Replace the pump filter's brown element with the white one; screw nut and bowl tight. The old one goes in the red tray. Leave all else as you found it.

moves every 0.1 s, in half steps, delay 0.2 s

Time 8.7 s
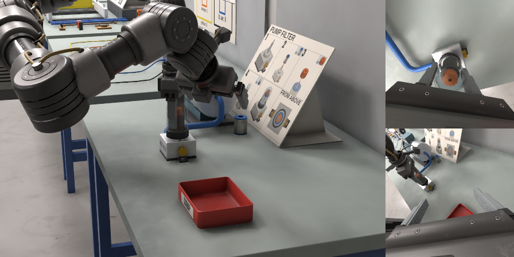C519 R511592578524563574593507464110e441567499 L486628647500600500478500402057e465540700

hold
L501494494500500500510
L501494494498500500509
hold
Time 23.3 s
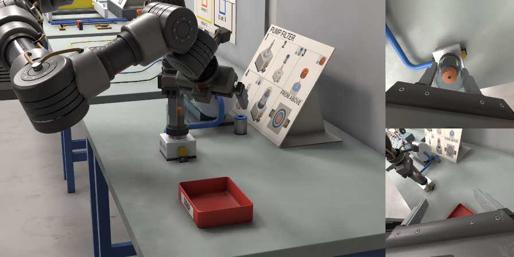C519 R511592578524563574593507464110e441567499 L486626647500600500478500402058e465537701

R495502513499512514500 L500444500e490452498
R490504526499524531500e525506514 L500416502e480422497
R486504544499542549500e541496520 L499402504e477418501
R481506555498554561500e553486527 L499406506e474422498
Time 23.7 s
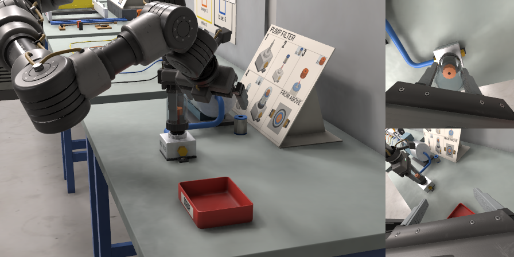C519 R510593579524564573590513459110e444568501 L486618646500600500478500402058e463528701

R479508561497564565500e564480534 L498430510e477436503
R479510563495568567500e570474541 L496456516500502500500e484454508
R479508563493570564500e571464546 L495480521
R479508563494572560495e572454550 L493492531500504498500
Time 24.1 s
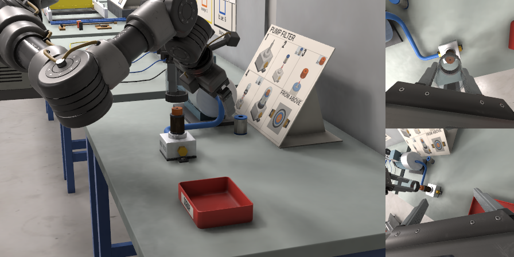C519 R506594590521575563555544429110e456564507 L486601648500600500478500402058e458515702

R479508563493576556500e572446554 L484502558503508497500
R477508564492580553490e570438562 L476510583503512495500
R477510564490582551500e567430571 L467522595502514492500
R476510568489582549492e566424577 L463532596502516490500
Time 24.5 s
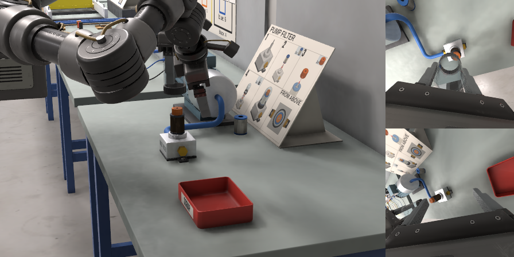C519 R502596603516586549493551414100e470554518 L483600656502600501474501403058e457513713

R476512568489584545500e557414587 L461542587501520486500
R476512566488588540490e551412596 L460550581502520482500
R477512564487590536500e543408607 L462556575503520478500
R476512566486590534489e535408613 L464558574504518476500
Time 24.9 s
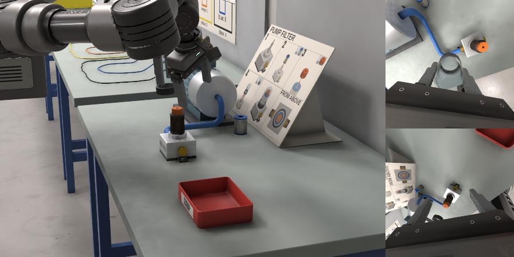C519 R497599616511593534432532434085e482537536 L476608675511599501462505407058e456516731

R476514568485590529500e527414621 L469560579504518476500
R476514568486590525489e522440624 L476556583504516474500
R476514568484592523500e518458625 L481550588504516474500
R476514566483592519491e511466626 L488540587502514476500
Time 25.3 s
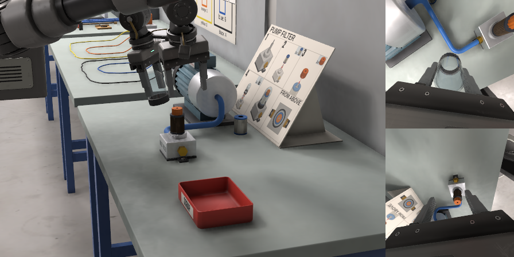C519 R493601630507598518401509487064e488521561 L469620691528596501452515413058e456523743

R477516562482590514500e507480619 L492530576503510480500
R481518555485582511500e505498600 L494522558501506486500
R488518534490560506500 L497510530502504492500
R495516513495538503500
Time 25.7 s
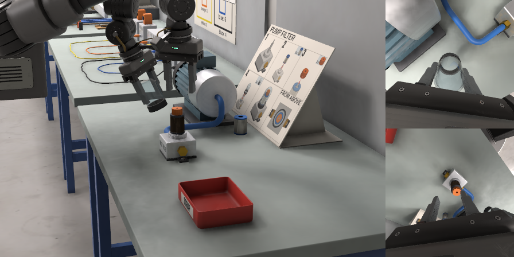C519 R488605644502600504413500549051e490517584 L467628707542591499448524418058e451533758

R498518500500526500500
R499522498500524500500
R498516500500516500500
hold
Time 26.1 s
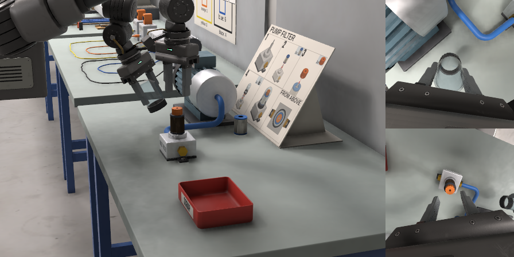C519 R487608646500600500430500571051e491520589 L467628709544590499447525419058e451534760

hold
hold
hold
hold
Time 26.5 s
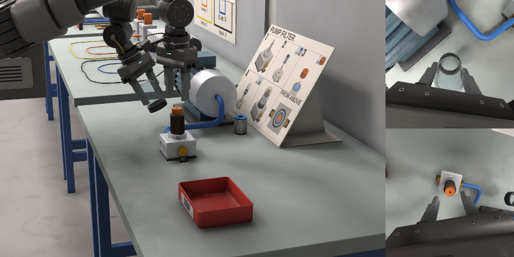C519 R487610647500600500433500574051e491520589 L467628710544590499447525419058e451534760

R500512500500500500495
R498524501500500500491
R496536501
R496538499 L500500500
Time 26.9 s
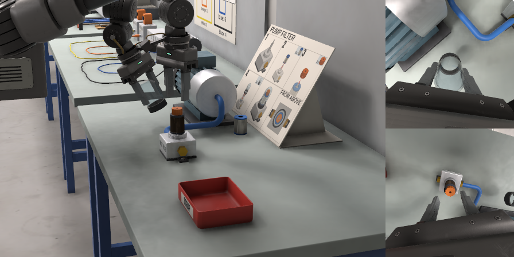C519 R487611647500600500433500574051e492522589 L467628710544590499447525419058e451534760

R498532500
R500522500
hold
hold
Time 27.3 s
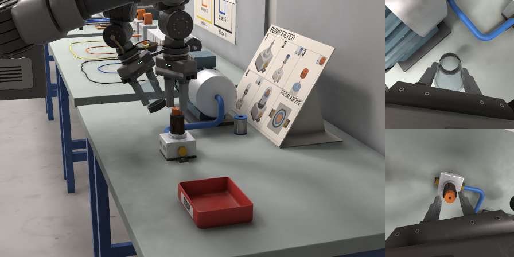C519 R486618647500600500433500574042e493527590 L467628710544590499447525419058e451534760

hold
R498500500500500500460
R500500500500500500460
R500500500500500500464
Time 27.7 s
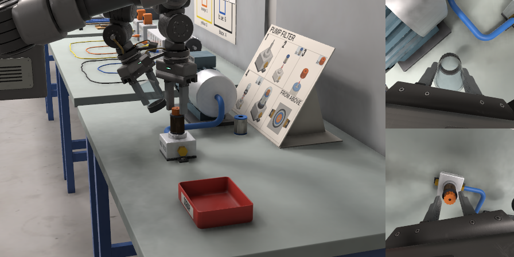C519 R486619647500600500433500574036e493527590 L467628710544590499447525419058e451534760

hold
R500500500500476500500
R500500500500432500500e497490503
R500498500500398500500
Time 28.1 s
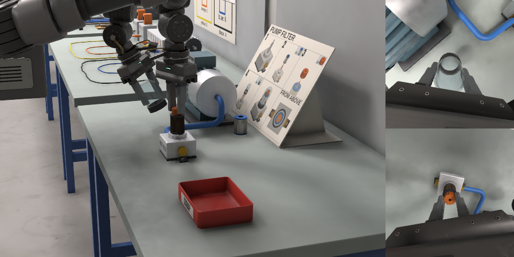C519 R486619647500600500429500571026e493527590 L467628710544590499447525419058e451534760

R500498500500386500500e495484505
R500498502500384500500
R498498501500386500500e493480504
R498498501500386500500
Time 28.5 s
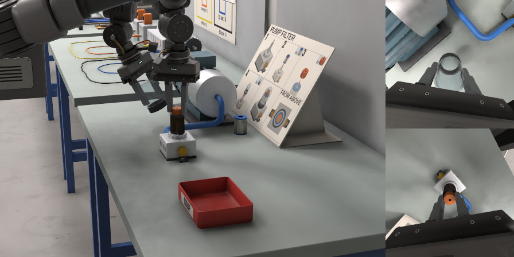C519 R486619646500600500400500503026e492524591 L467628710544590499447525419058e451534760

R498498501500384500500
R496498501500384500500
R496498501500386500500e495484505
R496496501500384500500
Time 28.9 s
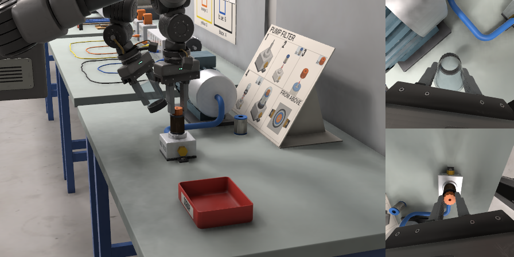C519 R487619647500600500436500423026e491522592 L467628710544590499447525419058e451534760

R496496501500384500500e493480504
R494496499500386500500
R494496499500384500500
R494496499500384500500e493482504
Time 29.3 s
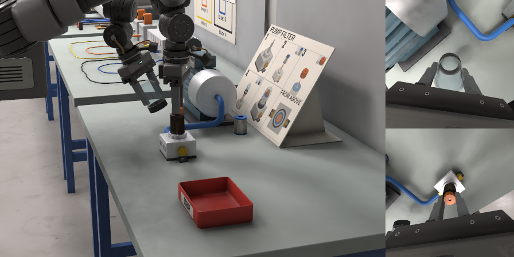C519 R487619647500600500502500400026e490518593 L467628710544590499447525419058e451534760

R494496499500384502500
R495496497500386502500
R495496497500384500500e490480506
R495494497500386500500
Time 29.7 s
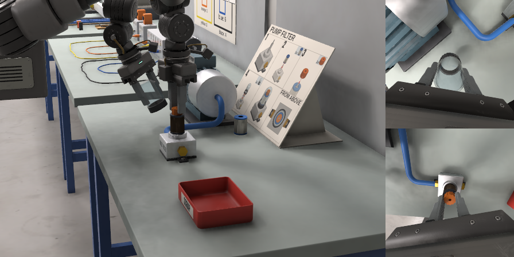C519 R487619647500600500574500433026e489516595 L467628710544590499447525419058e451534760

R497494495500384500500
R497494495500384500500
R497494495500384500500e488478507
R497494495498384500500
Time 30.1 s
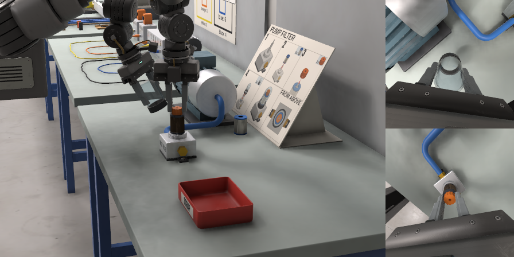C519 R486619647500600501600500508026e487513596 L467628710544590499447525419058e451534760

R499494496498386500500
R499494496498386500500
R499494496500386500500e501500494
R501492496500386500500
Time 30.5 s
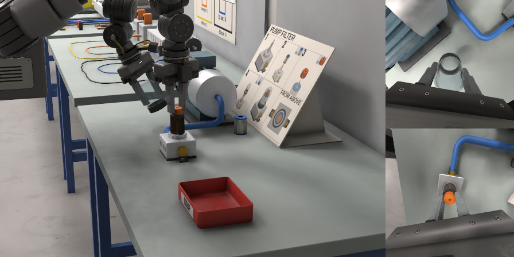C519 R486619647500600500562500578026e485510598 L467628710544590499447525419058e451534760

R501492496500384500500
R500492498500410498500
R500492498500452498500
hold
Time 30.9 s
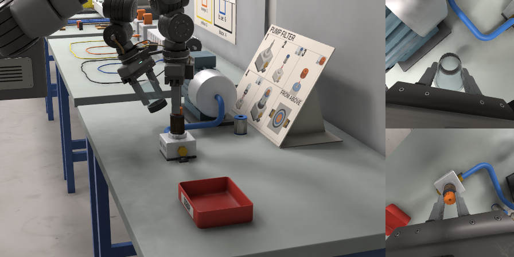C519 R486619647499600500492500600026e485509598 L467628710544590499447525419058e451534760

hold
hold
R500492498500500500510
R500492498500500500509
hold
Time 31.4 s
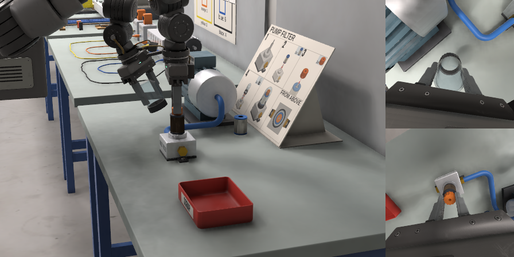C519 R486619647499600500485500599030e485509598 L467628710544590499447525419058e451534760

hold
R500502500500526500500
R500502500500570500500
R500502500500604500500
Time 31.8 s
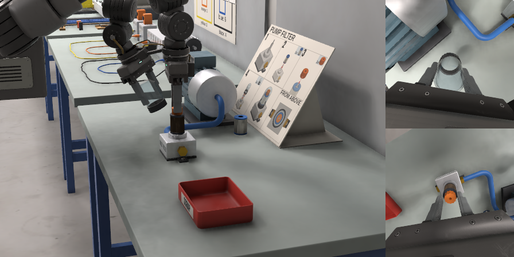C519 R486618647500600500491500600035e485509597 L466628710544590499447525419058e451534760

R500500500500616500500e505512495
R500500500500618500500
R498500500500618500500
R498500500500616500500
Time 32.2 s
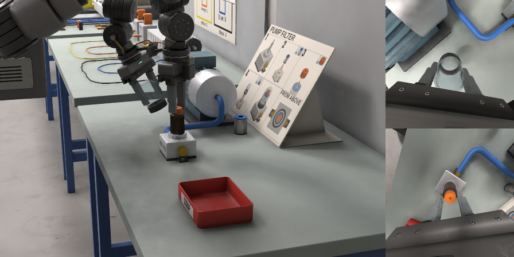C519 R486618647500600500564500577035e487512596 L467628710544590499447525419058e451534760

R500502500500618500500e507512496
R500502500500618500500
R500500500498616500500
R500500502500618500500
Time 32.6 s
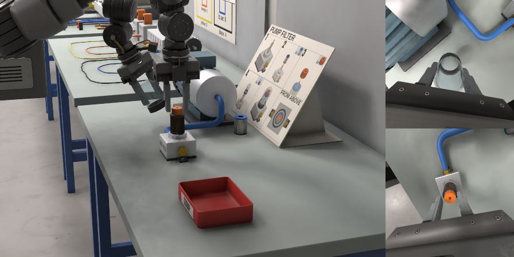C519 R486618647500600500600500505035e488515594 L467628710544590499447525419058e451534760

R500500500500618500500
R500500500500618500500e505512495
R500500500500618500500
R498500500500618500500
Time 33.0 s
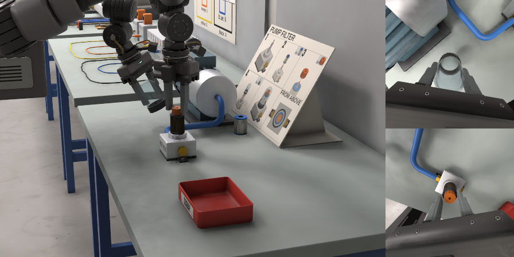C519 R486618647500600500564500423035e490518593 L467628710544590499447525419058e451534760

R498500500500618500500e505514495
R500500500500618500500
R500502500500618500500
R500502500500618502500e505514497
